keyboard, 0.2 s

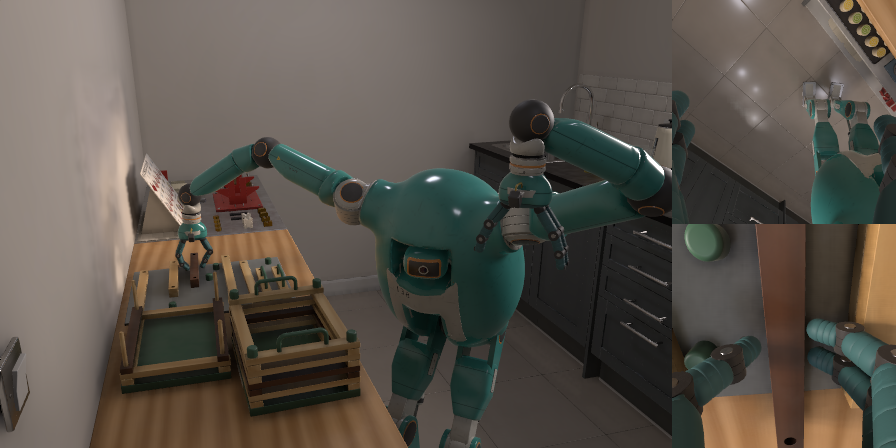R -476 713 1799, -3 100 0, -97 -3 -23, 33, tips 0 -25 145, 12 24 146, -12 25 147. L 324 383 998, 0 100 0, -84 0 55, 126, tips 0 75 145, 12 -74 147, -12 -74 147. Base. Camera 1552, -1 31 95, 100 2 0

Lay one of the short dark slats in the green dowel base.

R> x5 thumb 0 3 0 index 0 -4 0 middle 0 -5 0
